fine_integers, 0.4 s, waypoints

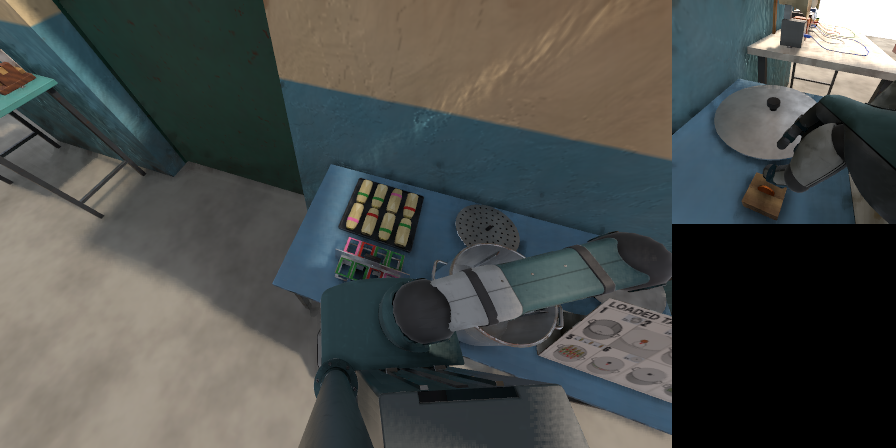R 217 -743 123, 50 -26 -83, -46 -89 0, 14, tips 15 26 124, 16 67 125, 6 43 75. Base. Head -2 61. Camera 5 170 895, 48 -2 -88, -4 -100 0
21709,-74326,12266,27898,-6811,8622,1379,1518,2650,12404,1570,6716,12507,616,4343,7475,0,0,0,-436,10666

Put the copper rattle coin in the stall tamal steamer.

22276,-74254,3933,28128,-6655,8446,1411,1525,2619,12411,1557,6747,12511,612,4339,7480,-3,0,2,-436,10666
